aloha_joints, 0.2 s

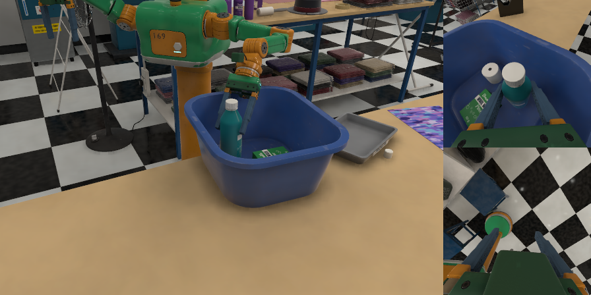R joints 142 45 -112 75 -59 115 -151, 346 -252 239, 0 0 -100, 0 -100 0, 80. L joints 78 77 -71 93 -103 51 13, 507 343 104, 73 -6 -68, -9 -100 -1, 54. Torso joints 674. Camera 1315 581 553, -81 -26 -52, -31 95 1
[1.357, 1.343, -1.231, 1.630, -1.790, 0.899, 0.233, 0.68, 2.484, 0.789, -1.955, 1.303, -1.035, 2.014, -2.630, 1.00, 0.674]

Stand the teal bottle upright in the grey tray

[1.355, 1.344, -1.231, 1.637, -1.793, 0.899, 0.240, 0.18, 2.484, 0.789, -1.955, 1.303, -1.036, 2.014, -2.630, 1.00, 0.674]
